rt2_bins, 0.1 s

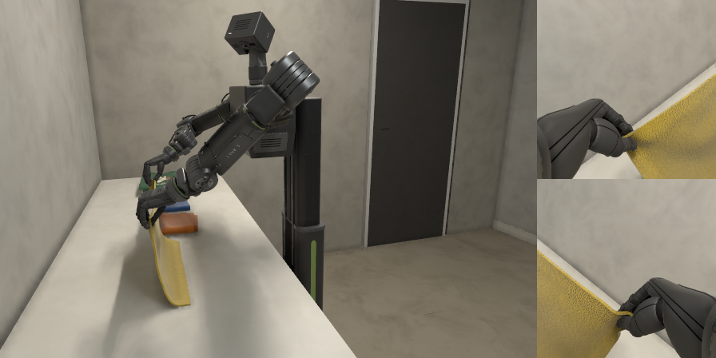R 433 -77 1047, 25 25 -94, 95 13 29, 0, tips 12 34 104, 19 43 106, 3 41 106, -11 38 102, -23 40 92. L 433 328 1048, 24 -30 -92, -95 15 -29, 0, tips 11 -32 105, 18 -43 106, 4 -42 106, -10 -38 102, -23 -40 92. Base. Camera 391 1268 1372, -27 -93 -24, -96 28 -2

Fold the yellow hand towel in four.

0 128 128 128 128 128 128 255 128 128 128 128 128 128 128 128 128 128 128 128 128 128 128 128 128 128 128 128 128 255 128 128 128 128 128 128 128 128 128 128 128 128 128 128 128 128 128 128
